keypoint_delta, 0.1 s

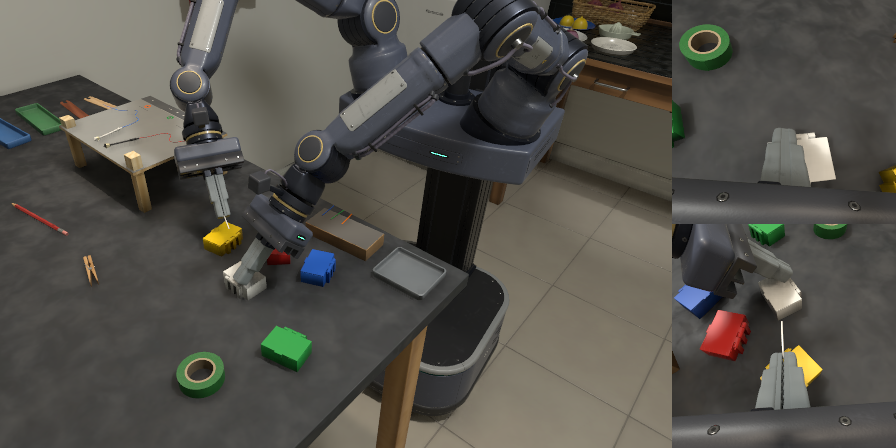R -186 533 752, 28 71 -64, -92 1 -39, 0. L -132 562 618, -54 73 -42, -61 0 79, 0. Camera 603, 1 59 80, 100 -2 0

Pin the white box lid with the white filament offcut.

R444504470521500516531500514 L500502500501500500501500500
